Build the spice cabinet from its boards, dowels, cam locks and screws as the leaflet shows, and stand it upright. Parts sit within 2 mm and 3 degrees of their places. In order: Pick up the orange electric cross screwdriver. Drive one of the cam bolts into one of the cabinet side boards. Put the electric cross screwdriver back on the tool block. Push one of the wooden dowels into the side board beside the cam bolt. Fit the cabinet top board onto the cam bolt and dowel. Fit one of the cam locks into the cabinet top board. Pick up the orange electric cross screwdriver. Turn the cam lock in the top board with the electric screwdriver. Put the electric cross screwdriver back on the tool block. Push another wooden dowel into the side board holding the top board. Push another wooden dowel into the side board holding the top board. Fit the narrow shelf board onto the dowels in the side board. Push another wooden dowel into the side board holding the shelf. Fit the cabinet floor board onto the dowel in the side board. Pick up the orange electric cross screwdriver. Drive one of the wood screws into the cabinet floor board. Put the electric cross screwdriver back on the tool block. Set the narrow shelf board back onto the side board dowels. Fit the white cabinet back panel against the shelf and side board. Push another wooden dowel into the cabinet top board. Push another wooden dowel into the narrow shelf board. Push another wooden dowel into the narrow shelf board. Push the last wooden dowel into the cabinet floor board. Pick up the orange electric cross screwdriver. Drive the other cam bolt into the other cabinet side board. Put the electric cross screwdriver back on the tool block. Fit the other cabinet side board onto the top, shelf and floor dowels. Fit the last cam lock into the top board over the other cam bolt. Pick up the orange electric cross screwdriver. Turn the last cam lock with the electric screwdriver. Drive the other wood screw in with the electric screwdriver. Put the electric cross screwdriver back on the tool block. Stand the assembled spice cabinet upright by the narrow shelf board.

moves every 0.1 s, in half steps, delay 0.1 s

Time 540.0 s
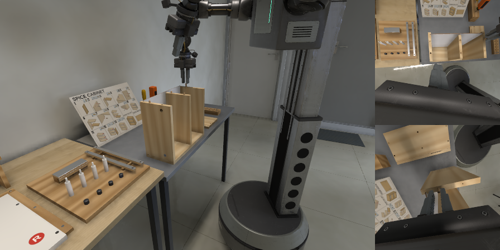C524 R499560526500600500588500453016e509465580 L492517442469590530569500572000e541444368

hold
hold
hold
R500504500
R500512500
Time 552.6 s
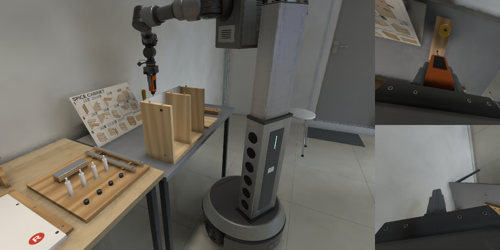C524 R590515694433557548546582467000e695463639 L439577596498600500547501588042e445478543

hold
L546498500500492500500
L590496501500482500500
L614496501500478500500
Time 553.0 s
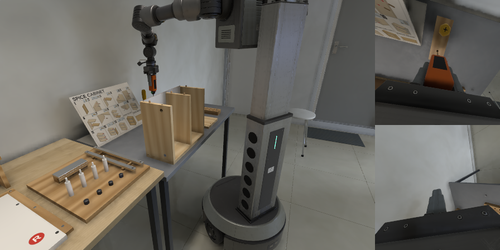C524 R590515694434557548547582467000e695463639 L442577597498600500545501589042e445478543

L614496501500478498500e511506519
L614498501500478498500e516510525
L610498502500480498500e523510536
L610500502500480498500e527512540
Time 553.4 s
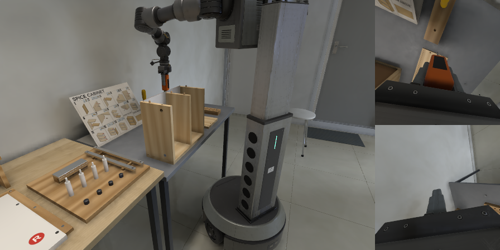C524 R590515694433557548546582467000e695463639 L465577597498600500530500595042e447480547

L611498504500478500500
L612498501500478500500
L615496503500478498500e547498559
L612498501500478498500e553492562
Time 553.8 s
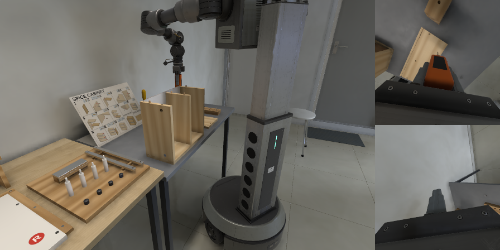C524 R590515694434557548547582467000e695464639 L485577597498600500517500598042e453483556

L610496502500478500500e559498562
L610498502500478500500e567498563
L610498502500478498500e573498563
L610498502500480498500e573500557
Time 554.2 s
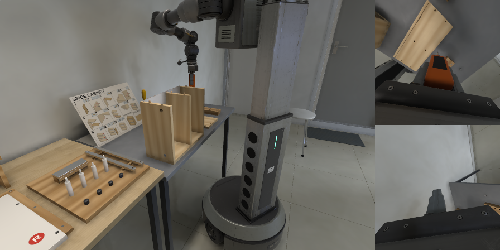C524 R590515694433557548546582467000e695463639 L511577598499600500500500600042e466482569

L610496502500480498500e583490558
L608496502500478500500e590492555
L610496502500478500500e594502549
L612498499500478498500e593510541
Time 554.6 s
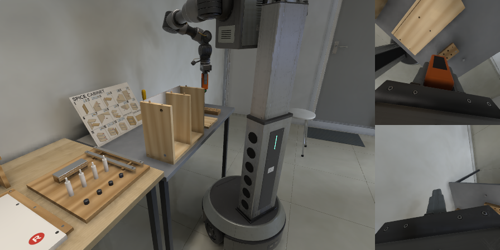C524 R590515694433557548546582467000e695464639 L534577599499600500484500599042e483481581

L602500502500480498500e593494537
L564512501500488500500e566498523
L524522500e529508508
L500518498e504512500
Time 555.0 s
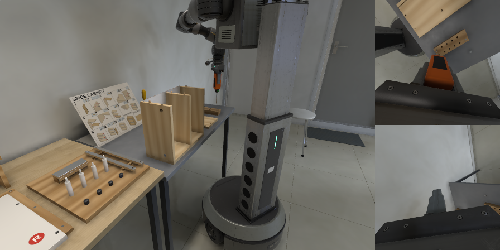C524 R590515694433557548546582467000e695464639 L554578599500600500471500596042e501482588

Le496504498
hold
L500498498
hold
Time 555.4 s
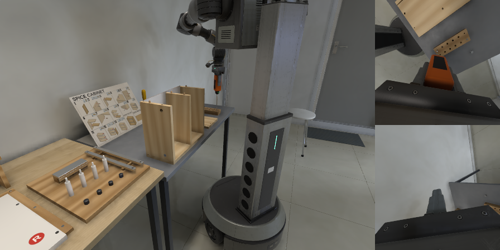C524 R590515694433557548547582467000e695464639 L553581599500600500471500596042e501483588

hold
hold
L500498498
hold
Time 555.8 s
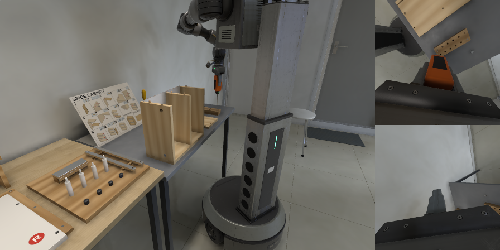C524 R590515694433557548546582467000e695464639 L554581599500600500471500596042e501484588

hold
hold
L500506498
L500514498502498498500
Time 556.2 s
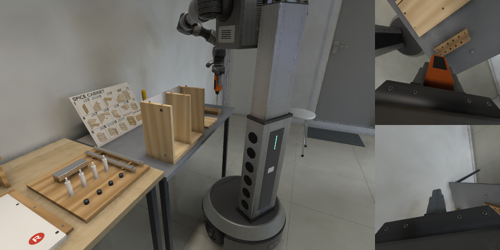C524 R590515694433557548546582467000e695464639 L554581598500600500471500596042e501484588

L500518498
L498514500
L500512500
L500514498
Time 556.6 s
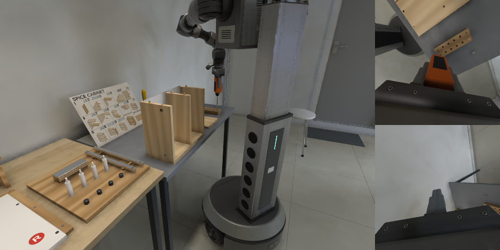C524 R590515694433557548546582467000e695464639 L554584598501600500471500596042e501486587

hold
L498510498
L498498500
L496484500
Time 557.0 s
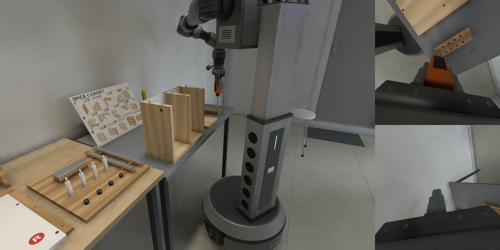C524 R590515693433557548546582467000e695464639 L554584598501600501471499596042e501487587

L498466500
L492456499500502502500
L458468499500514500500
L416488500500524500500e432472479
